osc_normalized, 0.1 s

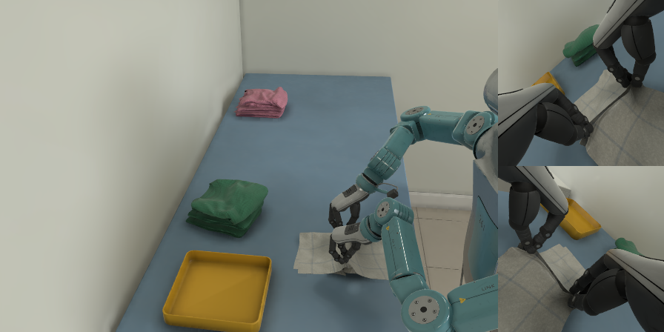R 437 -233 59, 2 12 -99, 100 8 3, 0, tips 15 36 125, 22 50 126, 5 50 125. L 451 -121 59, -1 -12 -99, -94 33 -3, 0, tips 11 -44 123, 21 -44 123, 5 -51 126. Base. Camera 659 904 966, 3 -86 -52, -100 -1 -4

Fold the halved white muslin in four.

[0.004, 0.001, 0.027, 0.000, 0.000, 0.000, 1.00, 0.000, 0.000, 0.000, -0.006, -0.008, -0.006, 0.000, 0.000, 0.000, -0.001, 0.003, 0.027, 0.000, 0.000, 0.000, 1.00, 0.000, 0.000, 0.000, 0.000, 0.000, 0.000, 0.000, 0.000, 0.000, 0.000, 0.000, 0.000]
